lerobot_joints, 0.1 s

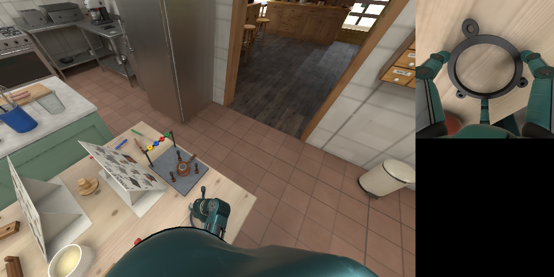R joints 43 -13 111 39 -88 103, 299 -108 813, 0 0 -100, -81 -58 0, 140, tips 0 -77 152, 68 39 152, -69 40 152. Torso joints 751. Base. Head -26 49. Camera 100 -34 1643, 59 -29 -75, -43 -90 0
{"j1.pos": 42.8, "j2.pos": -13.2, "j3.pos": 110.5, "j4.pos": 39.1, "j5.pos": -88.2, "j6.pos": 103.4, "grip.pos": 95, "thumb_x.pos": 0.0, "thumb_y.pos": -77.0, "thumb_z.pos": 152.0, "index_x.pos": 68.2, "index_y.pos": 39.4, "index_z.pos": 152.1, "middle_x.pos": -68.5, "middle_y.pos": 39.6, "middle_z.pos": 151.7, "t1.pos": 750.9, "forward.pos": 0.0, "left.pos": 0.0, "turn_left.pos": 0.0, "pan.pos": -25.7, "tilt.pos": 48.7}

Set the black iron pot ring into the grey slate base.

{"j1.pos": 42.7, "j2.pos": -13.1, "j3.pos": 110.3, "j4.pos": 39.0, "j5.pos": -88.1, "j6.pos": 103.5, "grip.pos": 82, "thumb_x.pos": 0.0, "thumb_y.pos": -50.0, "thumb_z.pos": 155.2, "index_x.pos": 29.0, "index_y.pos": 17.2, "index_z.pos": 153.2, "middle_x.pos": -29.4, "middle_y.pos": 17.5, "middle_z.pos": 153.8, "t1.pos": 750.8, "forward.pos": 0.0, "left.pos": 0.0, "turn_left.pos": 0.0, "pan.pos": -25.6, "tilt.pos": 48.7}
